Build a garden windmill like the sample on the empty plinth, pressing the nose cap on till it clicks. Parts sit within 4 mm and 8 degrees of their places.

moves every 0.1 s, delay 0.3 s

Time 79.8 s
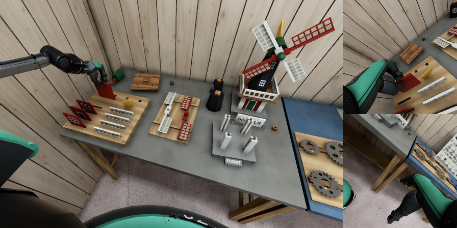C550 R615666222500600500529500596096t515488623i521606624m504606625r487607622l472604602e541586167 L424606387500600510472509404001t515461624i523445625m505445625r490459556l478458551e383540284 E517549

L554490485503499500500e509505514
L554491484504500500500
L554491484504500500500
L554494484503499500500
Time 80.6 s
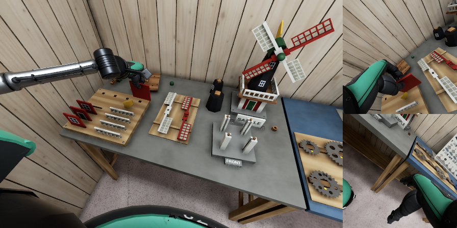C550 R615666222500600500529500596096t515488623i521606624m504606625r487607622l472604602e541587167 L470598374499598520473519406001t515461624i523445625m505445625r490457556l478458551e390546294 E517549

L554495484504500500500
L554496484504499500500
L555496484504499500500e547514522
L555497484504500501500e550511520
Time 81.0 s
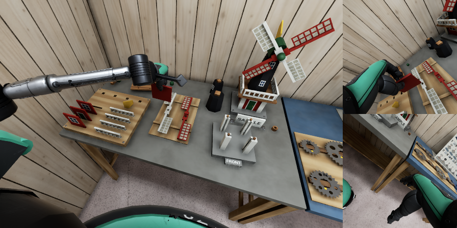C550 R615666222500600500529500596096t515488623i521606624m504606625r487607622l472604602e541587167 L490596368498597525473524407001t515461624i523445625m505445625r490457556l478458551e403553304 E517549

L554498484504500501500e552510516
L554499484504499500500e554509511
L554498484504499500500e555507507
L554499484504500500500e556505503
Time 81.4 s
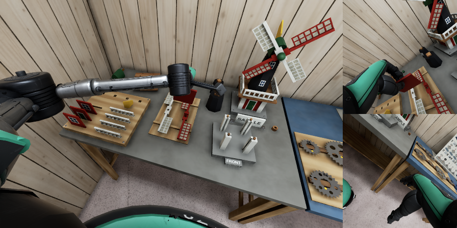C550 R615666222500600500529500596096t515488623i521606624m504606625r487607622l472604602e541587167 L513594361497595530474529408001t515461624i523445625m505445625r490457556l478458551e422559314 E517549

L554501484504500500500e556504500
L554502484504500500500e556502495
L554503484504500500500e557502490
L554504484504500500500e555500486
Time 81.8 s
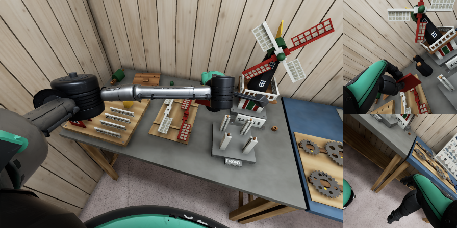C550 R615666222500600500529500596096t515488623i521606624m504606625r487607622l472604602e541587167 L539594354496593536475534409001t515461624i523445625m505445625r490457556l478458551e446563317 E517549

L551509484504500500500e552494485
L542512487e542490486
L530514491e530495487
L516516496501500499500
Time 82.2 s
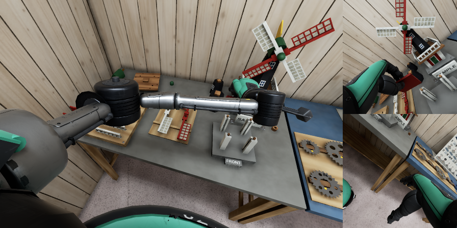C550 R615666222500600500529500596096t515488623i521606624m504606625r487607622l472604602e541586167 L562596348495591541475539411001t515461624i523445625m505445625r490457556l478458551e469563313 E517549

L506517499
L501510500
hold
hold
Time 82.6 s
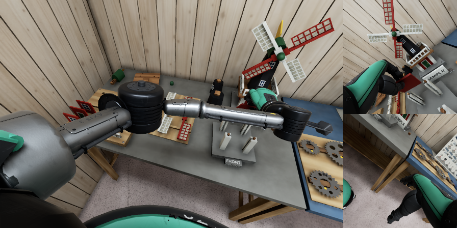C550 R615666222500600500529500596096t515488623i521606624m504606625r487607622l472604602e541587167 L573602344495590543475541412001t515461624i523445625m505445625r490457556l478458551e483561308 E517549

hold
L500501500501500500500
L500502501502500499500
L500502500502501498500
L500502500502501498500
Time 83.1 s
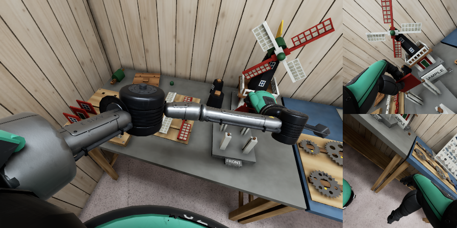C550 R615666222500600500529500596096t515488623i521606624m504606625r487607622l472604602e541587167 L573604344496590543476541412001t515461624i523445625m505445625r490457556l478458551e483562307 E517549

L500502500
L500503500501500499500
L500504500501500500500
L500504500
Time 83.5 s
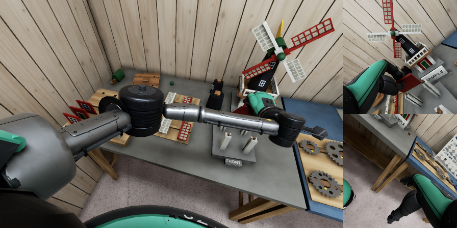C550 R615666222500600500529500596096t515488623i521606624m504606625r487607622l472604602e541587167 L573605344498589546476544414001t515461624i523445625m505445625r490457556l478458551e483563307 E517549

L501503499500501501500
L501502498500503501500
L502501498
L502500499500501499500
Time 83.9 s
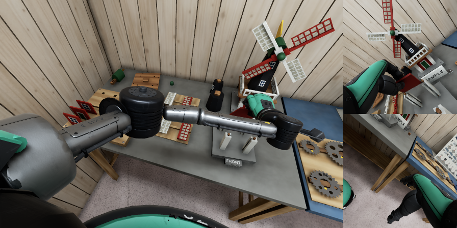C550 R615666222500600500529500596096t515488623i521606624m504606625r487607622l472604602e541587167 L573607345498588547476545414001t515461624i523445625m505445625r490457556l478458551e483564306 E517549

L498501500499500495500t501481493i499512496m500507497
L494502502498500492500
L492503502497500491500
L492503502497500491500
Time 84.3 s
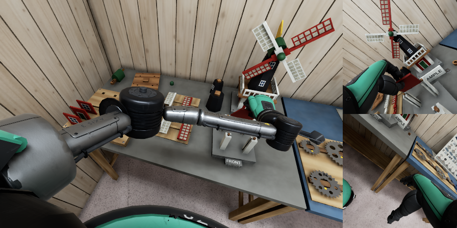C550 R615666222500600500529500596096t515488623i521606624m504606625r487607622l472604602e541587167 L574607344499588547473545415001t515461624i523445625m505445625r490457556l478458551e483564306 E517549

L495502501499499494500
L498501501499497498500
L501499504493498501500e503495501
L502498510487499503500e503491503
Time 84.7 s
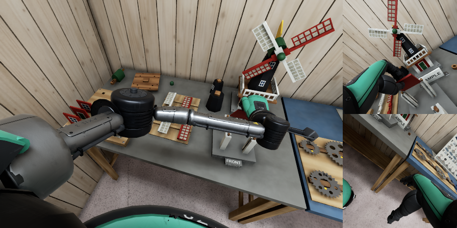C550 R615666222500600500529500596096t515488623i521606624m504606625r487607622l472604602e541587167 L572608344510589544479545413001t515461624i525446626m506445625r490457556l478458551e477567308 E517549

L502497515482500503500e504487505
L502498518480500504500e507481506
L502501520480500504500e510474507
L503504520481500504500e512474504
